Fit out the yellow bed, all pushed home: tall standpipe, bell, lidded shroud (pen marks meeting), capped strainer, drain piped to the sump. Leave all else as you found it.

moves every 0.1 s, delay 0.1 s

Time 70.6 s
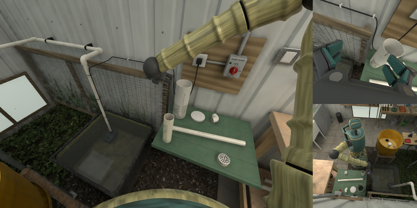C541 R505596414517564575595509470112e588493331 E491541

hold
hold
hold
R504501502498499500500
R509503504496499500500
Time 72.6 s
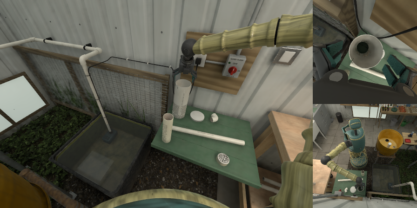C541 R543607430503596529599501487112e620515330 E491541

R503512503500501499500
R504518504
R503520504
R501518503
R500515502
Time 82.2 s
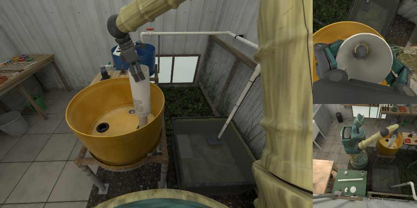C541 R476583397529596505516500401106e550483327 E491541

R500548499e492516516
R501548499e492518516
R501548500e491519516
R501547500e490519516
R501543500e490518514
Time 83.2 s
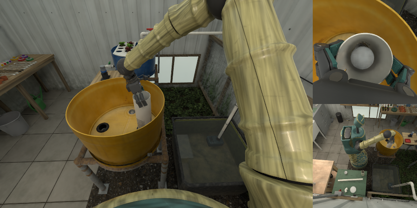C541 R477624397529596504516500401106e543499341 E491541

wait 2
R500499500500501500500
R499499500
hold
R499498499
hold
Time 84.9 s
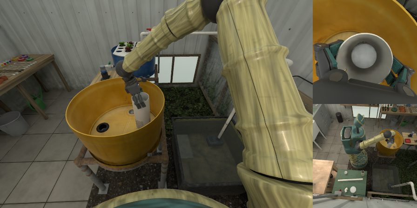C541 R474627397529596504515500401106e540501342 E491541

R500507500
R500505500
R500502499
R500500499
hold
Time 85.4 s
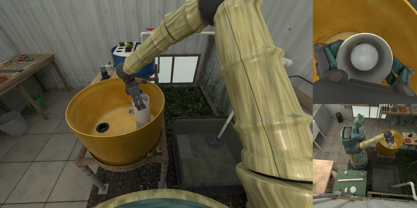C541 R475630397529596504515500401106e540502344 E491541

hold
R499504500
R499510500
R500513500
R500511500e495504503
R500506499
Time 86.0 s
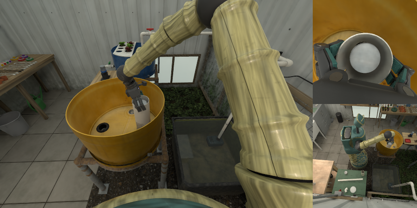C541 R474634397529596504515500401106e539505345 E491541

hold
hold
hold
R499506499500499500510
hold
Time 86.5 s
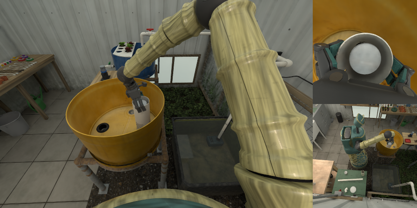C541 R474635397529596504515500401107e538505345 E491541

R500505500500500500500
hold
R500494499
R500488499
R500479500
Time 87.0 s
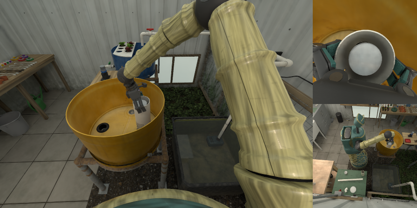C541 R474636397529596504516500401112e538505345 E491541

R501468500501500500500
R506463502505499501500e510476482
R513464506510497501500e512469477
R521471510515495502500e514467473
R527476514520493503500
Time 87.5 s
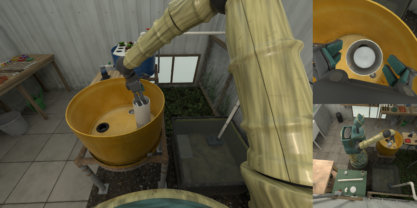C541 R476621398528596510517506402112e543494337 E491541

R530478515523492503500
R531477515524492503500
R529478514524492503500
R527480514522493503500
R522484511518494502500
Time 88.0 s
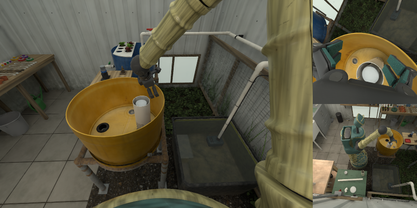C541 R493607407517583554529548417112e547475318 E491541

R515489507512496501500
R508494504506498501500
hold
R501500500
hold
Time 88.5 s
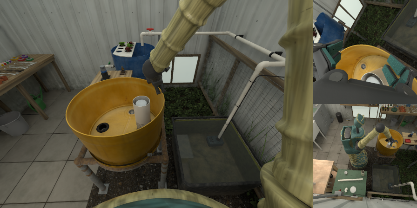C541 R500601410510571570532564430112e547470310 E491541

hold
B500500498
B500500492
B500500483
B500500474
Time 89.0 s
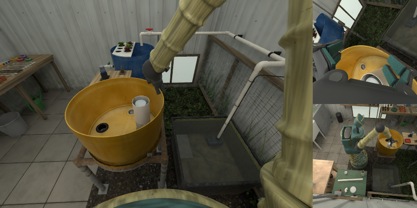C541 R500602410511571570532564430112e547470310 E491541

R502500500 B500500465
B500500457
B500500450
B500500443
R501499499 B500500436
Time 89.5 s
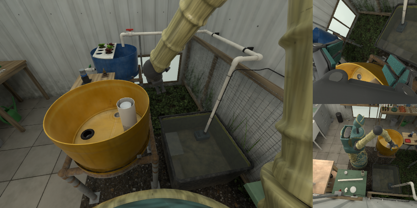C541 R501602410511571570532564430112e547470311 E491541

B500500430
B500500426
B500500423
B500500421
R500500500 B500500419
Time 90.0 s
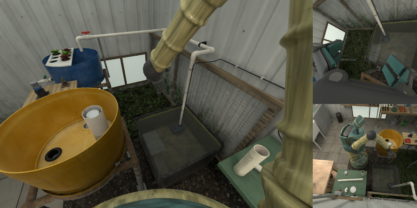C541 R501602410511571570532564430112e550470309 E491541

B500500419
B500500420
B500500421
B500500425
B500500428
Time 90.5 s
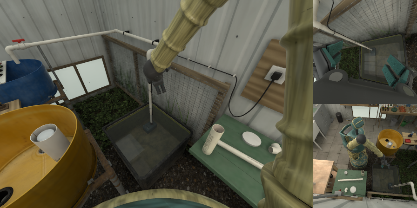C541 R501602410510571570532564430112e547470311 E491541

B500500433
B500500438
B500500445
R498499500 B500500452
B500500459
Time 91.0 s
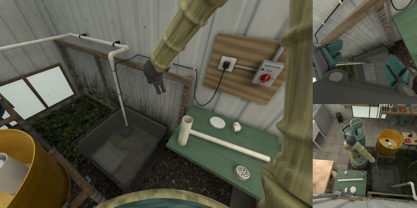C541 R501602410510571570532564430112e549470310 E491541

B500500467
R499500499 B500500476
B500500486
R497500500
hold
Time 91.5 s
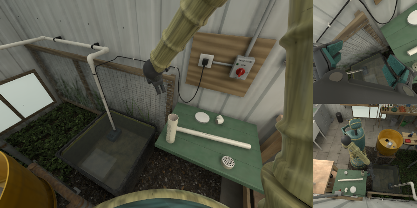C541 R501601410510571570532564430112e547470310 E491541

R499500500
hold
hold
R504503500499499500500
R509508500497497499500
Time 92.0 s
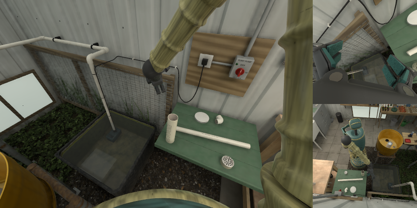C541 R500601410511571570532564430112e547470311 E491541

R518516499495495499500
R527523499493493498500
R535530499491491498500
R539535499489489497500
R542537499489488497500
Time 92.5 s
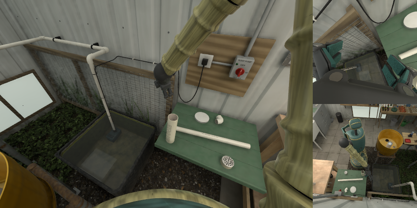C541 R512612410506578563542555428112e557473315 E491541

R541536498489489497500
R538533498489490497500
R534530498490490497500
R535529499490490497500
R536531499490490497500e550526518
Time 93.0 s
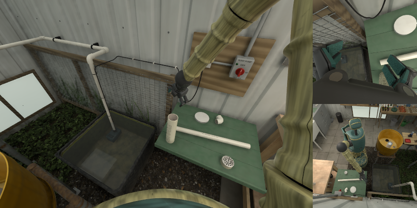C541 R532629409499588548558539429112e565480323 E491541

R538533498489490498500e558531517
R538533498489489498500e558535514
R537533498489488497500e563541512
R538534498489488496500
R542536499489488497500
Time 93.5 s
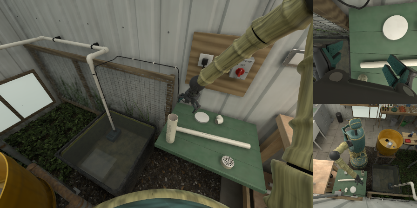C541 R554649409496596527575521437112e596497331 E491541

R542536499489488497500e550548505
R541534498489489497500e537543505
R535530498491490497500e526536504
R530525498493492498500e517529504
R521517499495494498500
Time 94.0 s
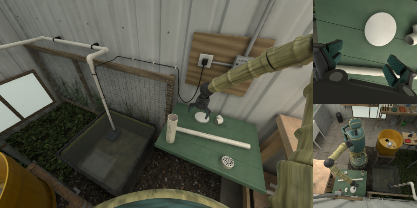C541 R577668408498600506588504452112e621522334 E491541

R513510500497496499500
R503504500
R500500499499500499500
R499499500
hold
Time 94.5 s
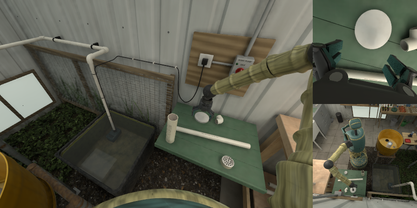C541 R583673408500600500591500458112e624528335 E491541

hold
hold
R501505500501500500500
R503513500
R505521500
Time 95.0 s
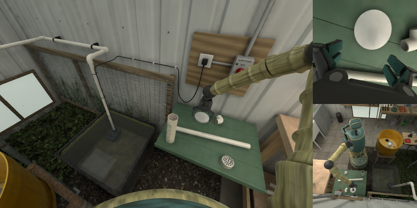C541 R584675408500600500590500457112e624529336 E491541

R505527500
R503528501e496516510
R501525500e493514511
R501518503
R502510506
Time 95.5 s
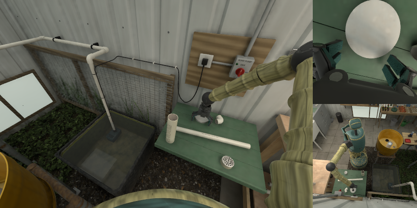C541 R585689408500600500590500457112e622537341 E491541

R503504507
R504501508
hold
R500499501
hold
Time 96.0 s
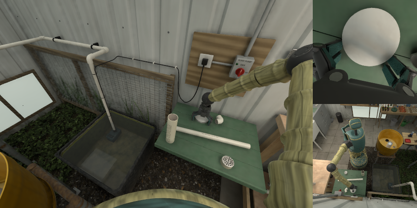C541 R587691412500600500590500457112e622541342 E491541

R500499500501500500488
hold
hold
hold
hold
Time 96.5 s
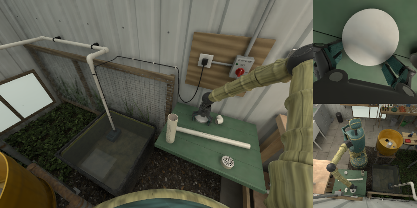C541 R587691412500600501590500457109e622541342 E491541

hold
R499493500
R498485499
R492474498
R484467497500499500500e497478493
R471467495499497500500e488475497
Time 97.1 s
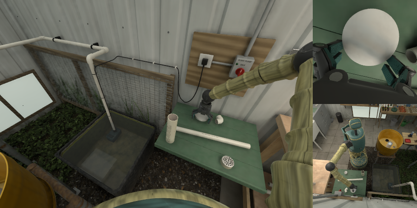C541 R585683412500600501591501457109e623537340 E491541

R459471492499496500500e482476501
R451472491500496500500e477476503
R450472490500496500500e476476503
R449471490500495500500e475478503
R448471490500495500500e474479503
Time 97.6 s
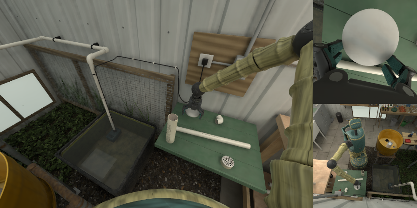C541 R564668407500600501593501464109e613523340 E491541

R447472490499495500500e473481503
R446472491500495500500e472481502
R447472490500495501500e473482501
R448472490500496501500
R448471490500496500500
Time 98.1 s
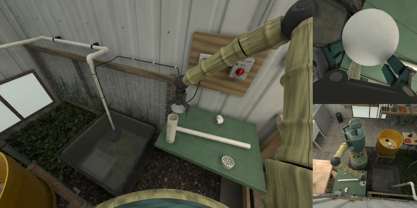C541 R532651402500600501596501473109e598512341 E491541

R447472490500495500500e472486501
R447472491500495501500e471486500
R447472491500495501500e471487499
R448471490500495500500e471488499
R448472490500496500500e470489499
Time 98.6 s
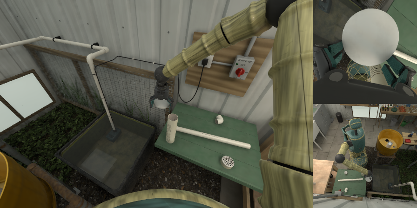C541 R504636396500600502598500482109e581503341 E491541

R448472490500496500500e470490499
R448472491500495501500e470491499
R448472491500495501500e470492498
R449473490500495500500e469494498
R452474491500496500500e471494498
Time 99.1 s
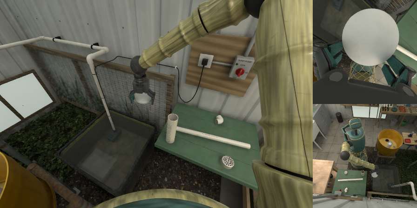C541 R475621391500600501600500491109e564497340 E491541

R458477493500497501500e474495498
R470484495500497501500
R482490496
R492495498
hold
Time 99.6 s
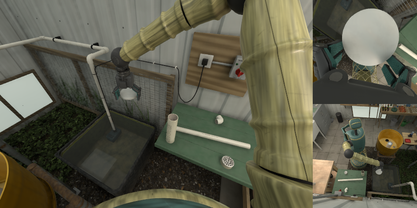C541 R458611387499600501600501496109e552495339 E491541

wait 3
R500500500
R501500501
hold
R501500500
hold
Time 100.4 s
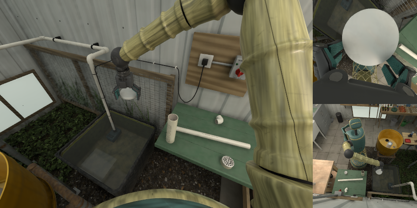C541 R458612388499600501600501496109e552496339 E491541

hold
hold
B500500505
B500500515
B500500527
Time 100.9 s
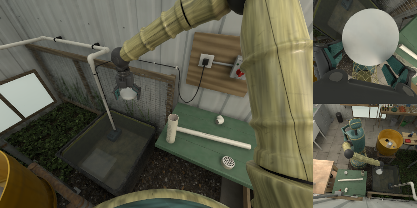C541 R458612388499600501600501496109e553496339 E491541

R497500499 B500500538
B500500548
B500500557
R499500500 B500500564
R498500500 B500500569
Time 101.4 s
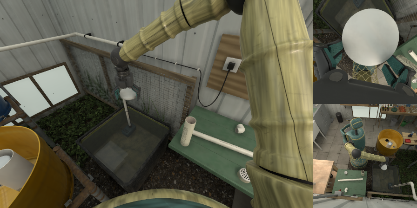C541 R458612388499600501600501496109e555496338 E491541

R498500499500499500500 B500500574
R499499499 B500500577
B500500579
B500500577
B500500574
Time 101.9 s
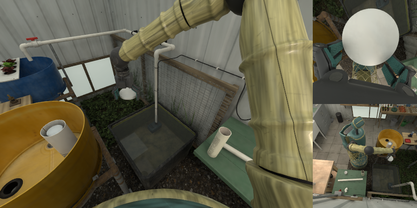C541 R457612387499600501600501496109e552496339 E491541

B500500570
B500500565
B500500558
R501500500 B500500550
B500500540
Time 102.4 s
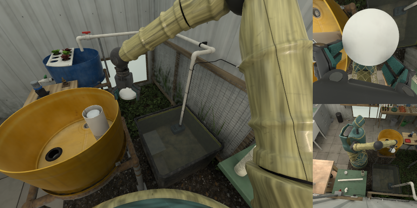C541 R457612387499600501600501496109e554496338 E491541

B500500529
R501499500 B500500518
R502499500 B500500508
hold
hold
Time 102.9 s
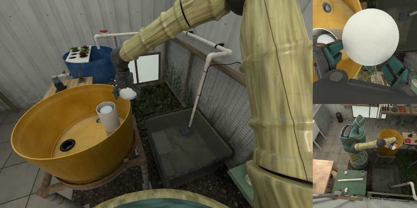C541 R458612388499600501600501496109e552496339 E491541

hold
hold
R493500497
R485501494500499500500
R473503490500498500500
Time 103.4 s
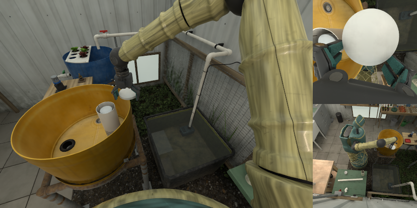C541 R456612387499600501600501497109e551496340 E491541

R464504487500497500500e470503501
R459505485501497500500e464503499
R457504484501497500500e464505499
R458504484500496500500e466507499
R461503486500497500500e468507499
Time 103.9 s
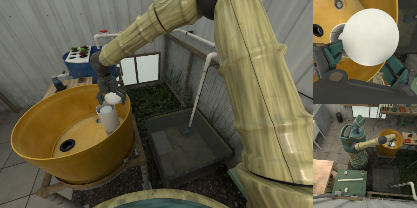C541 R435614379500600501600500502109e536498340 E491541

R470503489500498501500e476506499
R481502493500498501500
R491501496
hold
R500499500
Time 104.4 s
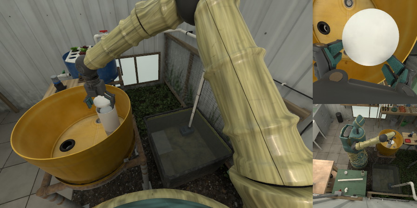C541 R423615375499600501600501506109e524501339 E491541

hold
hold
R501500501
hold
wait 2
R499503499500500499500
